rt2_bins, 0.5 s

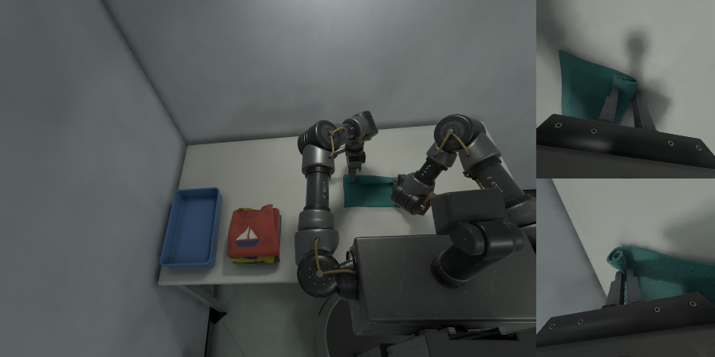R 514 -82 27, 78 5 -63, -63 1 -78, 7. L 561 86 23, -23 1 -97, 97 -2 -23, 26. Base. Camera -127 278 1074, 55 13 -83, 1 -99 -14

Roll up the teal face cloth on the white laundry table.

0 128 128 128 128 128 128 239 126 128 125 127 131 128 224 128 128 128
